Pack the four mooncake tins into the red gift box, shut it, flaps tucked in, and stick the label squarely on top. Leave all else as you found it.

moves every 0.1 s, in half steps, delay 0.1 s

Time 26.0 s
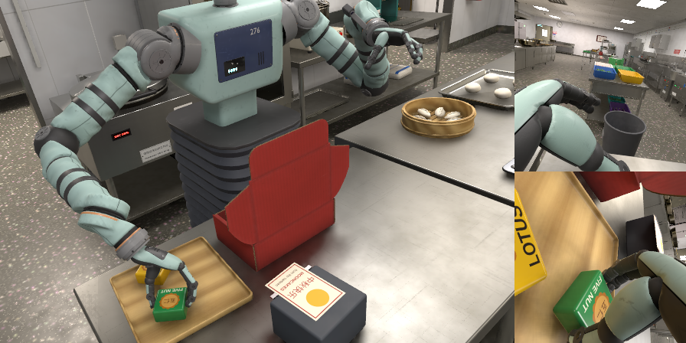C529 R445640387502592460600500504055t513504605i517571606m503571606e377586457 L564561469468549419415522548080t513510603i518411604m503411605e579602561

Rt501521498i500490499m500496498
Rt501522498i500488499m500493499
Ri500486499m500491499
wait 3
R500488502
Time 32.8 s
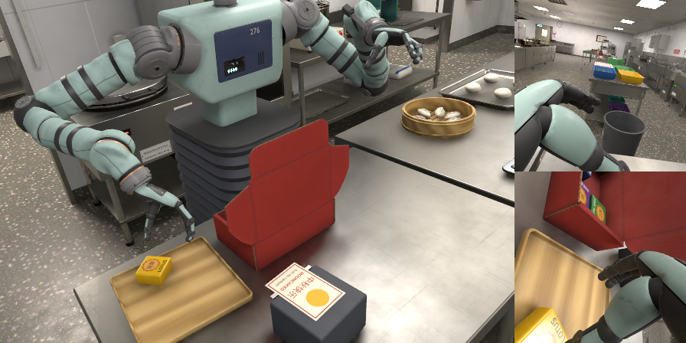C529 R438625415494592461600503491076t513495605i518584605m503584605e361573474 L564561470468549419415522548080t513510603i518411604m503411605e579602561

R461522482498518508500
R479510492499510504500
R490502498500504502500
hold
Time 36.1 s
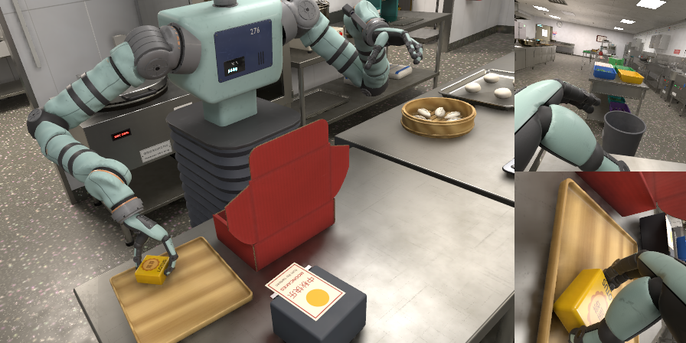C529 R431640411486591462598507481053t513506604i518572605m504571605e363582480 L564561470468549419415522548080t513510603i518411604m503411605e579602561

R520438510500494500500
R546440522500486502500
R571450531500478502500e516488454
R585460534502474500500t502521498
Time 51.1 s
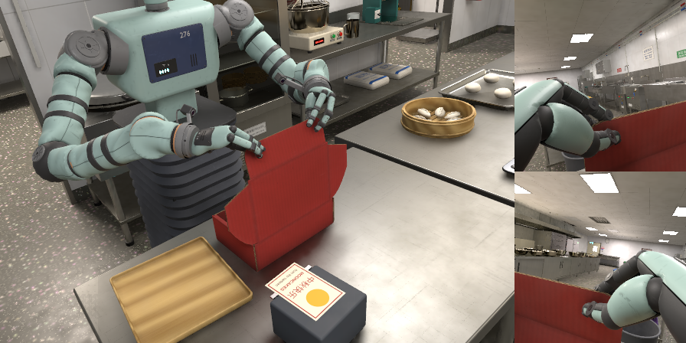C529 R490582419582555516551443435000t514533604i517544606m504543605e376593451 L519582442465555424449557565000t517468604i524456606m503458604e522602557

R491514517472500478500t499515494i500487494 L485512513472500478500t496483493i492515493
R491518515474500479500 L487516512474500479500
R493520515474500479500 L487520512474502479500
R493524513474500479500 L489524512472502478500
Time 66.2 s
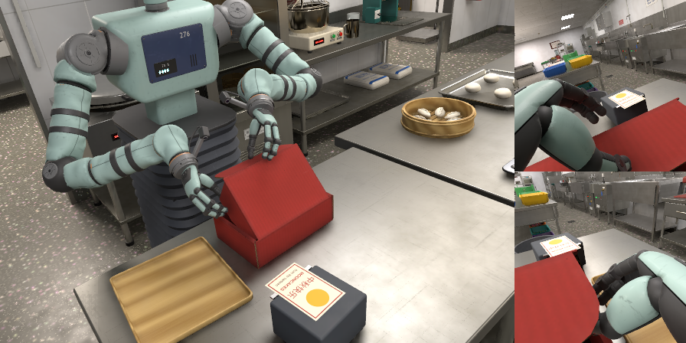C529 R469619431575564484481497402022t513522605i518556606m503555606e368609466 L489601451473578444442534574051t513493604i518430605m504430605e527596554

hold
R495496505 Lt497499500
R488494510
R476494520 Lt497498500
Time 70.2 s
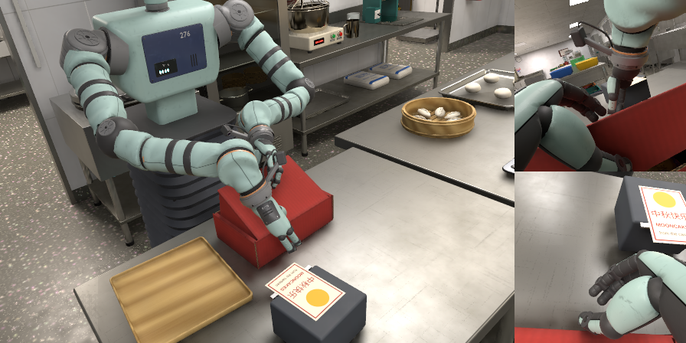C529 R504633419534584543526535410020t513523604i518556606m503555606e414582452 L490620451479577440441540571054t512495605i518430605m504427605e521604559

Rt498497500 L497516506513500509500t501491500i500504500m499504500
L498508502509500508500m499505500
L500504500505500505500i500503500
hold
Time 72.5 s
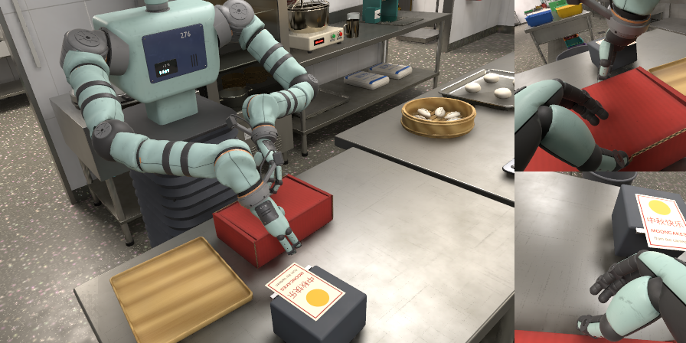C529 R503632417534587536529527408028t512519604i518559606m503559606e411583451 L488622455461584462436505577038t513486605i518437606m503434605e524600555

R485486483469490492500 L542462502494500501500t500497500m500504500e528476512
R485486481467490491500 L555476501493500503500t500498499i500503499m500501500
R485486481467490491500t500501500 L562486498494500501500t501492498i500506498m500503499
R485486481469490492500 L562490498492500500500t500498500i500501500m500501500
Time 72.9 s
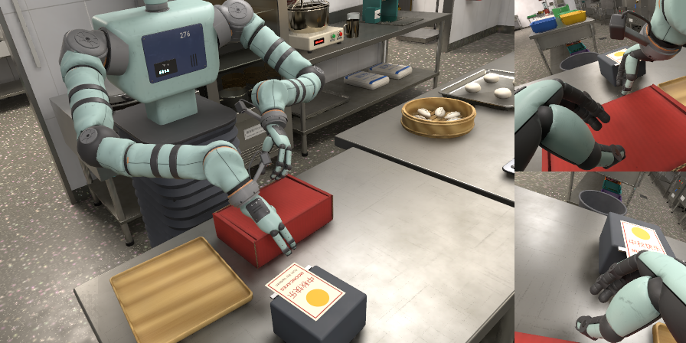C529 R500630411537591518537503407028t513519604i518559606m503559606e403585449 L496614455460582459436508577028t513481605i518441605m503441605e530595558

R484486478469490492500 L560488497492500500500t500496499i500503500m500501500
R486486479469490492500e476502495 L557490499492500500500t499503501i500497501m500500501
R485486481469490492500 L553490498492500500500
R485488481469490492500 L539492499
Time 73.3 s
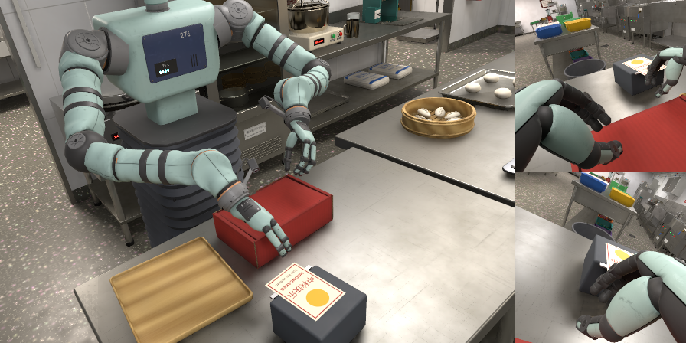C529 R497627406542591499543478413028t512519604i518559606m503559606e397587448 L509613454460579454436512576022t513477604i518444605m503442605e535591563

R483488480469490492500 L524494501498500500500t500501500
R484486478467492491500
R484488478467492491500 L502496500
R484488478469490492500
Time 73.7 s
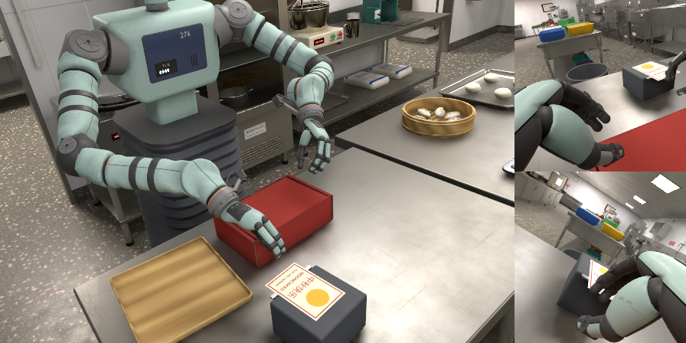C529 R494625400548586480548456424028t512519604i518559606m503559606e391590449 L516612453460578453437513576025t512480604i518442605m503442605e537589564

R486490479469490492500
R492500476469492492500
R496512477473492495500
R501516484482494497500
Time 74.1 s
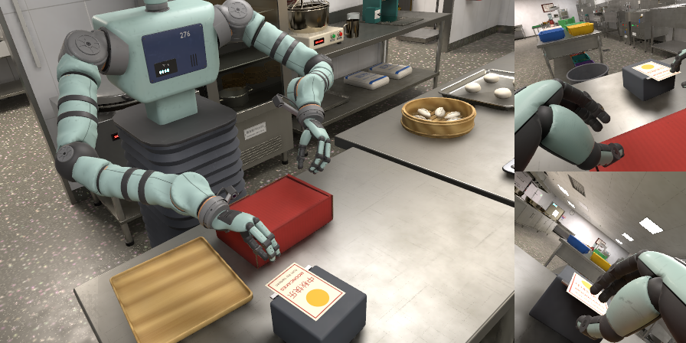C529 R492623394555576465550437440028t512519604i518559606m503559606e388595452 L516612453460578453437513576025t512480604i518441605m503442605e537589564

R504514493
R502508498
R500500502
hold
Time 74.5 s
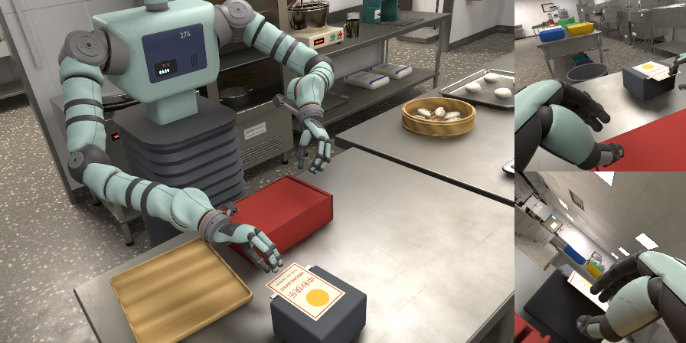C529 R492627392557572461550432447028t512519604i518559606m503559606e392599456 L516612453460578453436513576025t512480604i518441605m503442605e537589564

hold
R505496493t500502500i500496500m500496500
R514496482t500505500i500494500m500494500
R518496479i500494500m500494500
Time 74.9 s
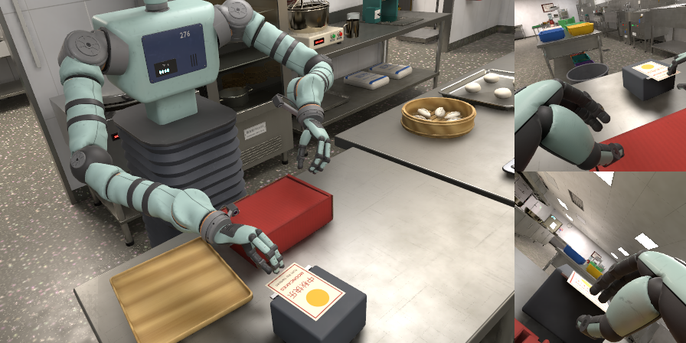C529 R493627390557572460550432447025t513520604i518557606m503557606e393599456 L516612453460578453436513576025t512480604i518441605m503442605e537589564

R520496480t500504500i500494499m500494499
R516496483t500504500i500494499m500494499
R510496490i500494500m500495500
R505496495t500504500m500501500
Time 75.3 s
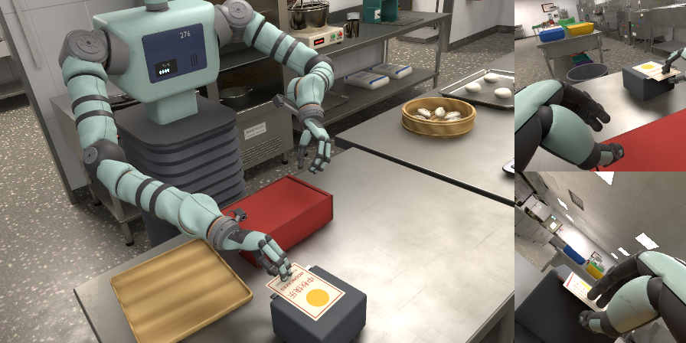C529 R498627386557572460550432447012t513525604i518549605m503550605e401597456 L516612453460578452436513576025t512480604i518441605m503442605e537589564

Rt500504500i500496500
Rt500505500i500494500
R500496500t500505500i500499500
Rt500503499i500498499m500499500
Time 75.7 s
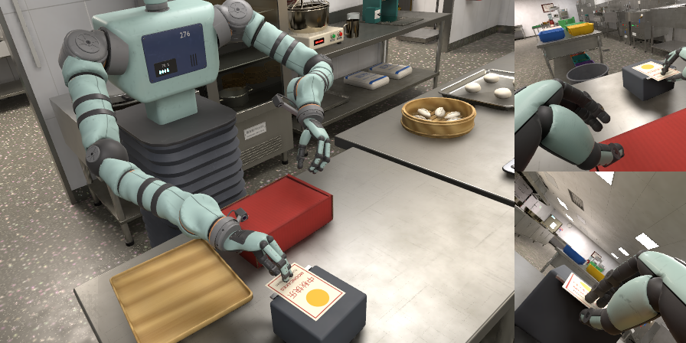C529 R498627385557572460550432447010t513527605i518545606m503552605e403596456 L516612453460578452437514576025t512480604i518441605m503442605e537589564

R500494500t501508498i499496498m500498500
Rt501508497i499495498
R498492502t501510497i499494498m500497499
R498486502t501510497i500493498
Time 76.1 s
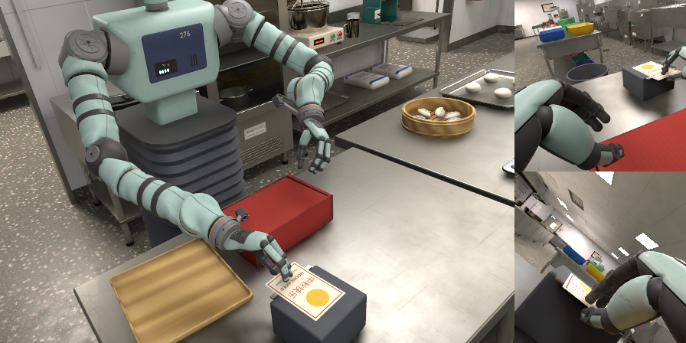C529 R498626385557572460550432447005t513530604i517545605m503550605e402596456 L516612453460578452437513576025t512480604i518441605m503442605e537589564

R497478504i500492497
R494462509t500507498i499491497m500499500
R491444517498500498500i499491496m500498499e463474470
R486432532494502497500i499493497m500499500
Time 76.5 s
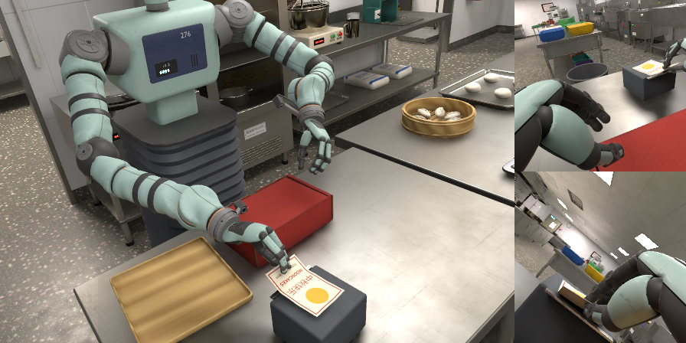C529 R498621386557572460550432447000t513534603i517542605m503548604e399594453 L516612453460578453436513576025t512480604i518441605m503442605e537589564

R484426542495502495500t501505498
R484430550493502495500t501506498m501498500
R486440560493502495500
R488458571493502493500
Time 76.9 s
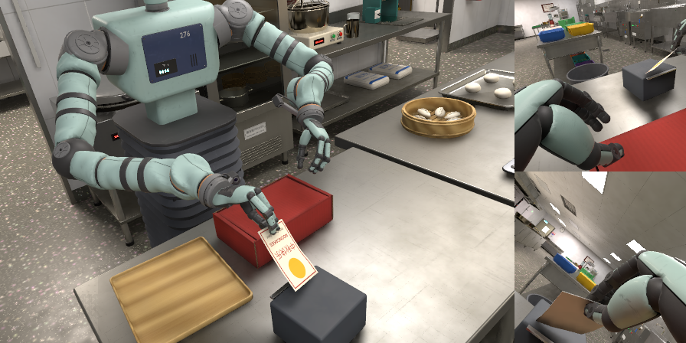C529 R494606396558568456546427449000t512534603i517541605m504548604e388591449 L516612453460578452437513576025t512480604i518441605m503442605e537589564

R490476582491502492500e479534522
R493490588491502492500
R495500589493502493500
R495502587493502495500
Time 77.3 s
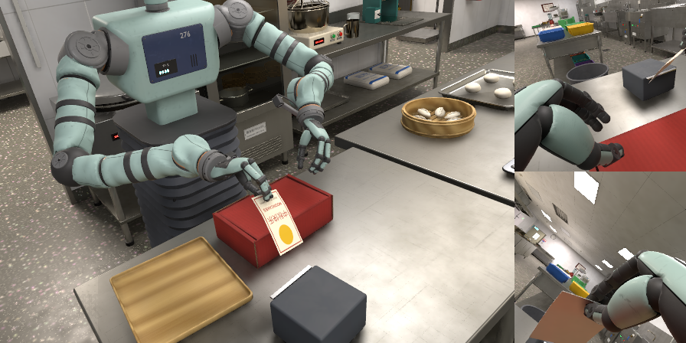C529 R493602413561562451542422453000t512534603i517541605m504547604e383598454 L516612453460578453437513576025t512480604i518441605m503442605e537589564

R495504589493502495500
R495504589493502493500e497540546
R493504586493502493500
R494504584493500495500
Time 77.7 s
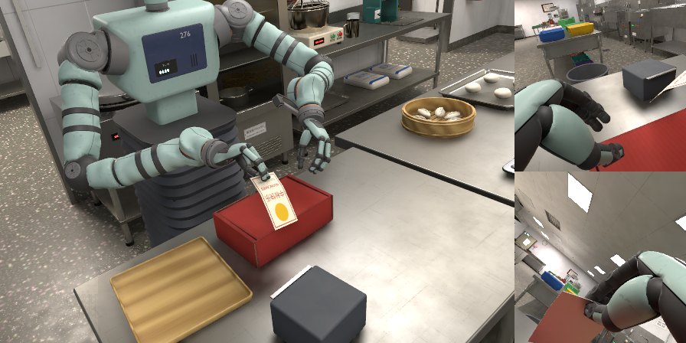C529 R492603433563557447537418456000t512534603i517541605m504547604e382609465 L516612453460578452437513576025t512480604i518441605m503442605e537589564

R495504578495500495500t502506499m500498499
R497502558497502495500
R497500536496502497500
R498500518i500493498m500497499
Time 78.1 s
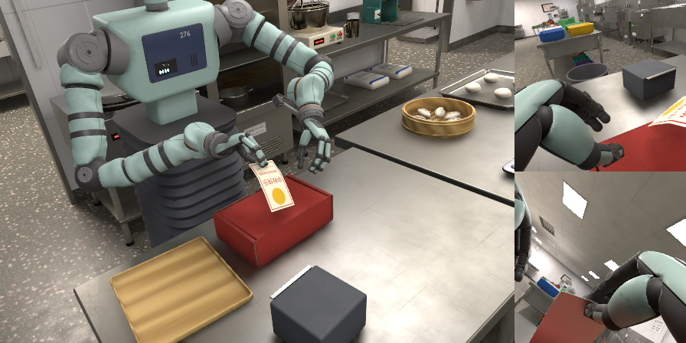C529 R491604447564553444534415459000t512534604i517542605m504547604e382616475 L516612453460578452437513576025t512480604i518441605m503442605e537589564

hold
Rt502507497i499492497
hold
hold
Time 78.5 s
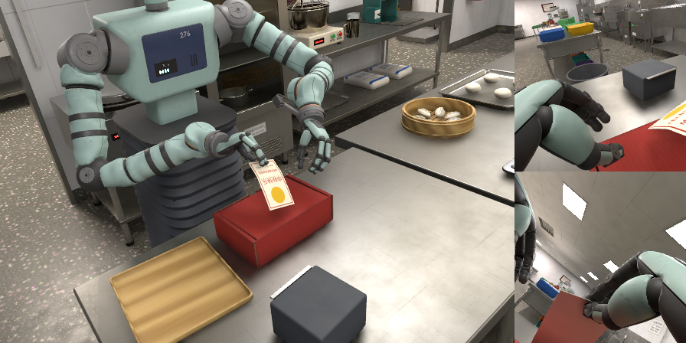C529 R491604448564552444534415459000t513533604i517541605m504546604e382617476 L516612453460578453437513576025t512480604i518441605m503442605e537589564

hold
R500498502503500496500e501498496
R500500502505502493500
R498504500511504486500
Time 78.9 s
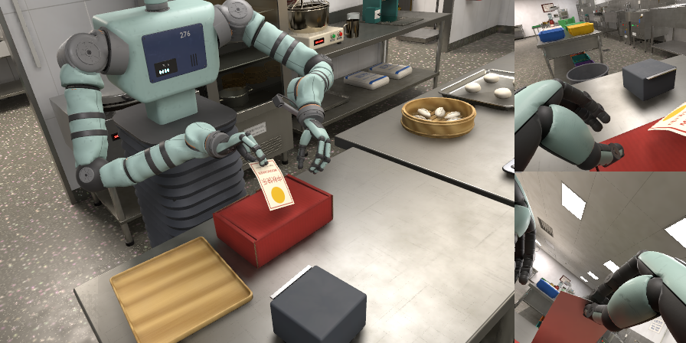C529 R491604448565552444532415458000t512533604i517541605m504546604e382617476 L516612453460578452436513576025t512480604i518441605m503442605e537589564

R498508498516506481500
R500508500518506479500
R500508500516506481500
R498506500511504484500
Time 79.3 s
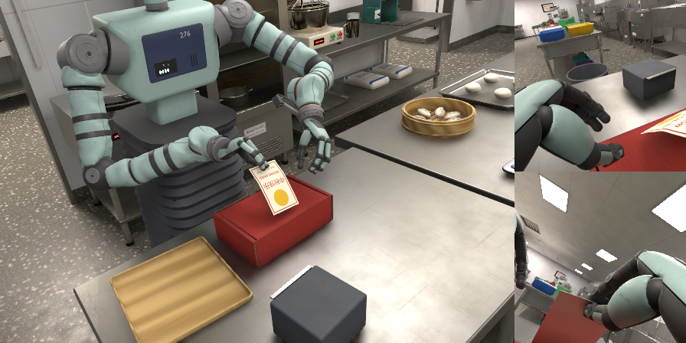C529 R492606448570549448518417447000t512533604i517541605m504546604e383619482 L516612453460578453436513576025t512480604i518441605m503442605e537589564

R498504502508504489500t503509498m500497499
hold
hold
hold
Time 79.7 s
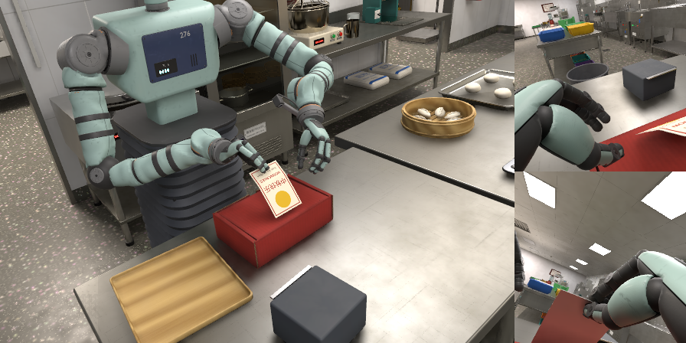C529 R492607448572547448512419442000t513534604i517541605m504545604e384621486 L516612453460578452436513576025t512480604i518441605m503442605e537589564

hold
hold
R500500500500498500500
R498506500498496502500
R495516503497494504500e489496486
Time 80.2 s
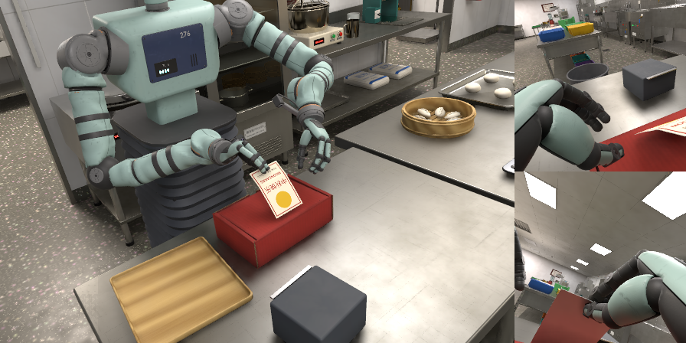C529 R492608448572547449513419443000t513534604i517541605m504545604e384621486 L516612453460578452436513576025t512480604i518441605m503442605e537589564

R493524507497494504500e486496489
R487526512e485502501
R485526515e486504511
R487530516e487506514
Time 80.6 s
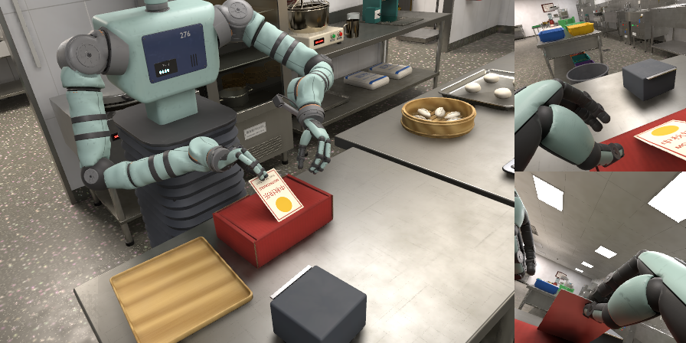C529 R490614450573548451516418444000t513534604i517541605m504545604e381621485 L516612453460578453436513576025t512480604i518441605m503442605e537589564

R489530514e489504512
R489532512e492504511
R492530509
R495522505
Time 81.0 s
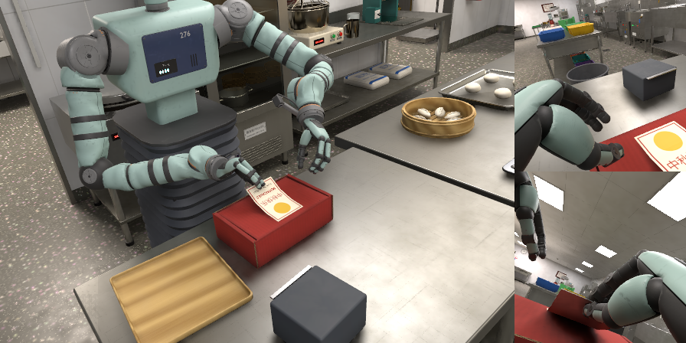C529 R488621452573548450516418444000t513534604i517541605m504545604e378622488 L516612453460578452436513576025t512480604i518441605m503442605e537589564

R495512503
hold
R498498502
hold
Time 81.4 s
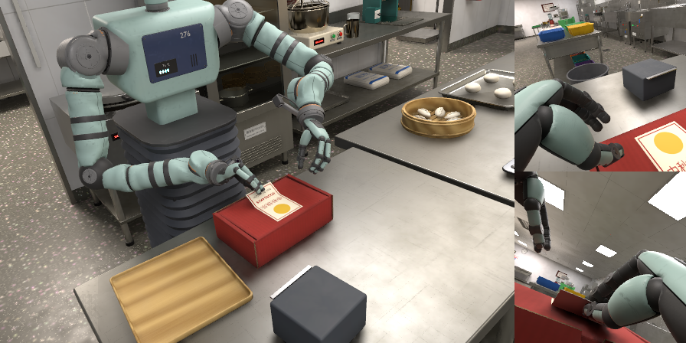C529 R487624453573548451516418444000t513534604i517541605m504545604e377622489 L516612453460578452436513576025t512480604i518441605m503442605e537589564

hold
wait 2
R498498502
hold
hold
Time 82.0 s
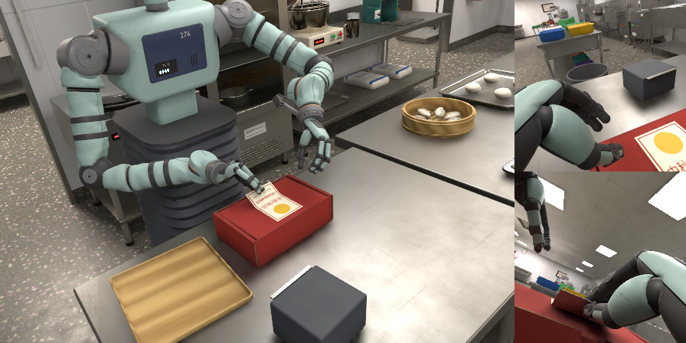C529 R487624453573548451516418444000t513534604i517541605m504545604e377622489 L516612453460578453436513576025t512480604i518441605m503442605e537589564

hold
R498492500t501504499i500496499m500499500 L495500495498500500500
R498488500t499500500i500499500m500499500 L491504486496500497500
R498486500t500499500i500501500m500501500 L487510473495500495500
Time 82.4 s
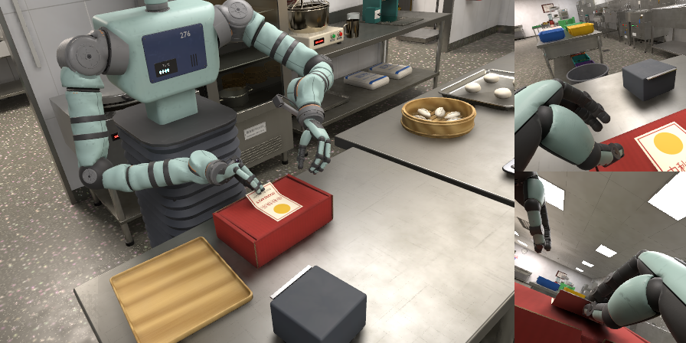C529 R487624453573548451516418444000t513533604i517542605m504545604e377622489 L516612453460578452437514576025t512480604i518441605m503442605e536589564

R498488500t500498500i500503501m500502500 L483514464495500495500
R498490500t500498500i500503500m500503500 L481516460495500495500
Rt500497500i500507501m500504500 L481516462495500495500
Rt500493499i500509499m500506500 L482518468494500497500
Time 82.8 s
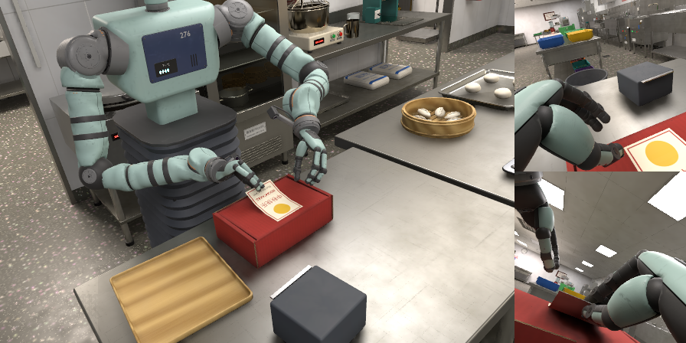C529 R487622452573548451516419444002t513531605i517543606m504547605e377622488 L513616445462578449437519576025t512480604i518441605m503442605e531592557

Rt500493500i500509500 L484522477496500497500
Rt500494500m500503501 L487524485
R500496502t500496500i501503500 L490522490498500500500
Rt501497500 L491516494
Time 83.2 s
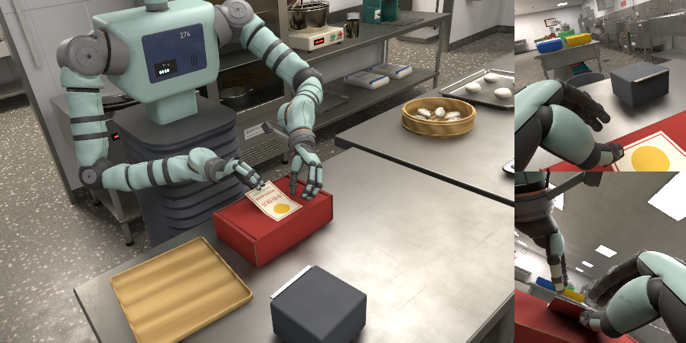C529 R487622452573548451516418444016t512524604i517552605m504553605e377622488 L510621439464577448438522575025t512480604i518441605m503442605e526595553

L494510499
Rt501499500 L498512502
Rt501500500 L500516502e498502498
Rt501501500 L498508502e500498498
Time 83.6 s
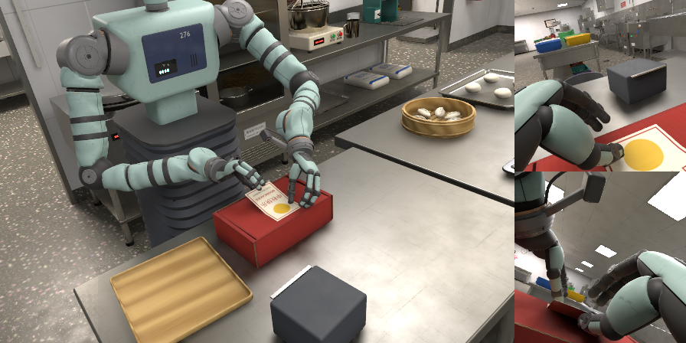C529 R487622452573548451516418444019t512522604i518553605m504553605e377622488 L508625438464577447438522575025t513480604i518441605m503442605e524597552

Rt501502500
Rt501502500 L498488500
Rt501502500 L494476497t497503501
L482480486
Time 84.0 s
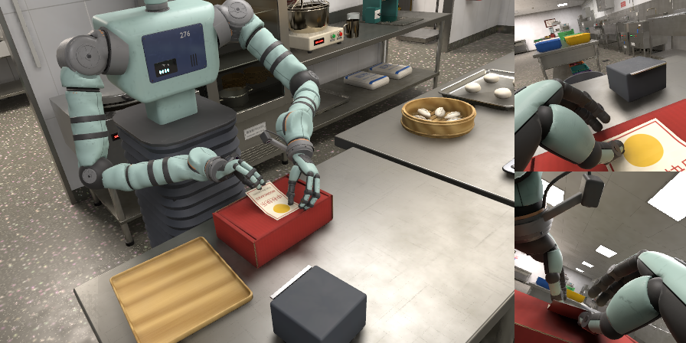C529 R487622452573548451516418444017t513524604i518553605m504553605e378622488 L508625438464577447438522575024t514479604i518441605m503442605e524597552

L473494480t500501500
Rt500501500 L478508486t500499500
L491518494
L496514499
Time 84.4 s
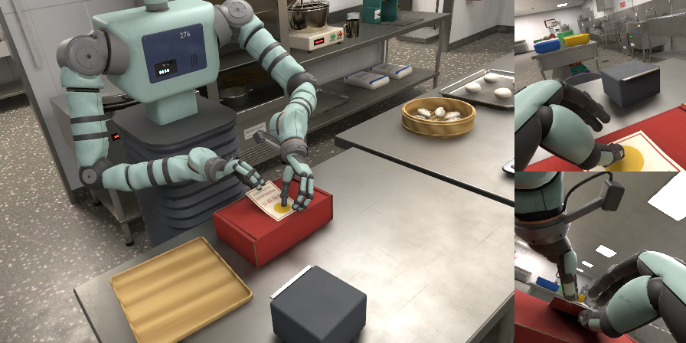C529 R487622452573548451516418444016t513525604i518553605m504553605e377622488 L504624435464577447438522575026t512480605i518441605m503442605e521597548

L500504502t499501500
L498490500t497503500
L495476495
L484480487
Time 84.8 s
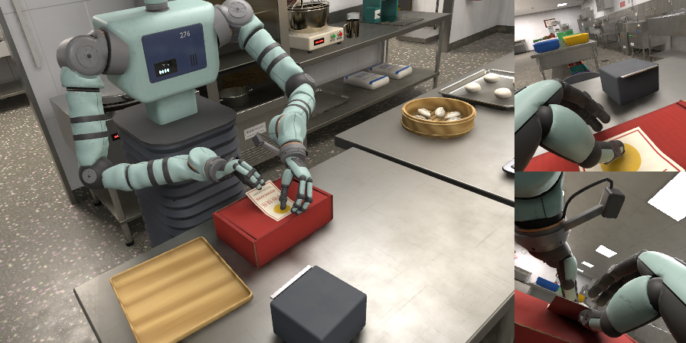C529 R487622452573548451516418444016t513525604i518553605m504553605e378622488 L504625434463577447438522575024t514479604i518441605m503442605e521597548

L473494482
R495496507 L478510488
R492496511 L489520496t500499500
R494498509 L496514499
